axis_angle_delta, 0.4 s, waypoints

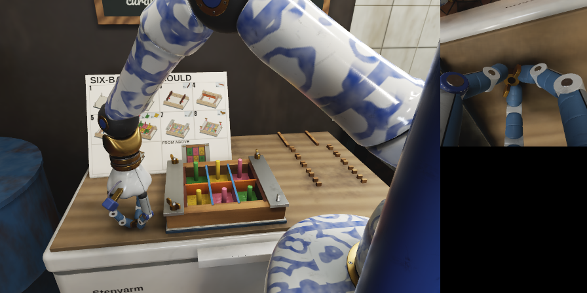R 348 428 878, 0 0 -100, 69 73 0, 13, tips 0 -15 147, 11 6 146, -13 8 146. Base. Camera -184 301 1336, 88 -11 -46, -12 -99 1

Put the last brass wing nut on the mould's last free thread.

position: 0.5 -1.0 5.4; rotation: 0.01 0.00 1.00 7.5; gripper: 0.0; thumb: 0.0 0.5 -0.2; index: -0.3 -0.2 -0.1; middle: 0.4 -0.5 -0.2
base: 0.0 0.0 0.0
